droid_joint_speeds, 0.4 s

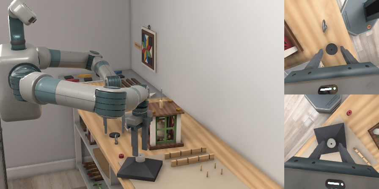R joints 95 55 -106 119 -93 78 113, 519 -292 104, 0 0 -100, 75 66 0, 60. L joints 77 34 -95 119 74 -85 -17, 490 118 32, 0 1 -100, -97 24 0, 76. Torso joints 724. Base. Camera 89 -1940 918, 25 92 -31, 97 -26 -1

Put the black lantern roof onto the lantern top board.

[-0.08, 0.00, -0.02, -0.02, -0.08, -0.06, 0.00, 0.53, 0.00, 0.00, 0.00, 0.00, 0.00, 0.00, 0.00, 0.40, 0.000, 0.000, 0.000, 0.000]
